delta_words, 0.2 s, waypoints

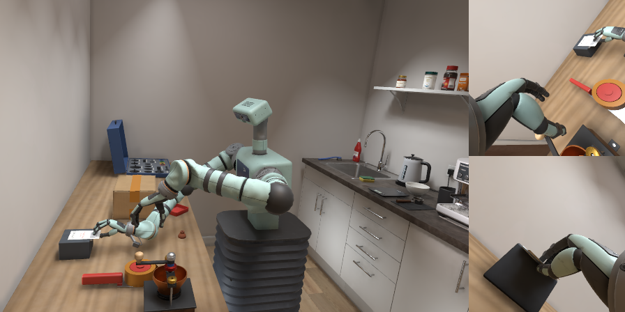R -502 658 1274, -83 50 -23, -48 -87 -14, 3, tips 13 33 104, 18 48 105, 4 49 105. L -223 453 976, 0 100 0, 100 0 9, 61, tips 12 -3 104, 18 -76 105, 3 -76 105. Base. Camera 733, 2 21 98, 100 -9 0

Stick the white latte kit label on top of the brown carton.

R right 0 close 3t501507498i499496498m500498499 L close 1t500500500i500500500m500499500 B500500500
